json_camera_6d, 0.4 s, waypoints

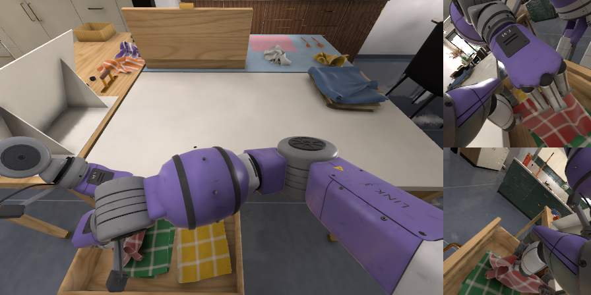R -234 209 383, 0 59 81, -100 1 0, 1, tips 15 43 122, 21 58 125, 4 59 125, -12 55 122. L -232 143 438, 0 59 81, -100 0 0, 3, tips 16 -41 122, 20 -58 124, 4 -59 124, -12 -56 122. Base. Head 0 50. Camera 1252, 0 -64 -77
{"right": {"position": [-0.234, 0.209, 0.383], "rotation": [0.009, 0.811, -0.585, -1.000, 0.010, -0.002], "gripper": 0.001, "thumb": [0.015, 0.043, 0.122], "index": [0.021, 0.058, 0.125], "middle": [0.004, 0.059, 0.125], "ring": [-0.012, 0.055, 0.122]}, "left": {"position": [-0.232, 0.143, 0.438], "rotation": [0.003, 0.805, -0.593, -1.000, 0.002, -0.001], "gripper": 0.003, "thumb": [0.016, -0.041, 0.122], "index": [0.020, -0.058, 0.124], "middle": [0.004, -0.059, 0.124], "ring": [-0.012, -0.056, 0.122]}, "base": [0.000, 0.000, 0.000], "head": [-0.002, 0.872]}

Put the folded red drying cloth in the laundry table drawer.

{"right": {"position": [-0.095, 0.253, 0.437], "rotation": [0.018, 0.819, -0.573, -0.989, 0.098, 0.108], "gripper": 0.000, "thumb": [0.016, 0.050, 0.120], "index": [0.021, 0.052, 0.123], "middle": [0.004, 0.056, 0.124], "ring": [-0.012, 0.055, 0.122]}, "left": {"position": [-0.094, 0.187, 0.491], "rotation": [0.016, 0.819, -0.574, -0.997, 0.056, 0.051], "gripper": 0.000, "thumb": [0.017, -0.047, 0.120], "index": [0.021, -0.053, 0.123], "middle": [0.004, -0.057, 0.124], "ring": [-0.012, -0.056, 0.122]}, "base": [0.000, 0.000, 0.000], "head": [0.000, 0.869]}
